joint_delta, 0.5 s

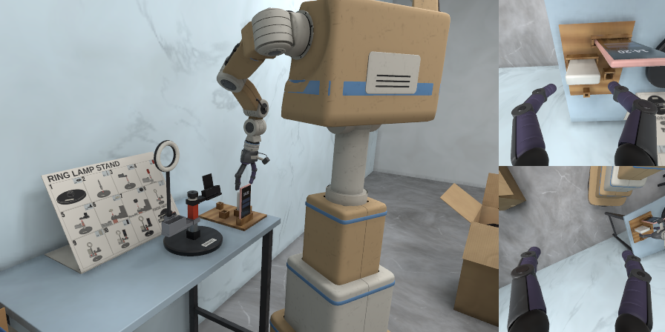R joints -25 146 46 99 -84 49 48, 352 -339 608, 1 1 -100, 0 100 1, 126, tips 0 -74 146, 0 74 147. L joints 73 -1 -124 61 -54 -10 97, 420 136 139, 15 9 -98, -49 87 0, 82, tips 0 50 146, 0 -49 146. Torso joints 707. Base. Camera -756 763 555, 85 -47 -25, -48 -88 3

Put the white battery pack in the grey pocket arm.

L498505499501504498497501t500500500i500500500 B500500500
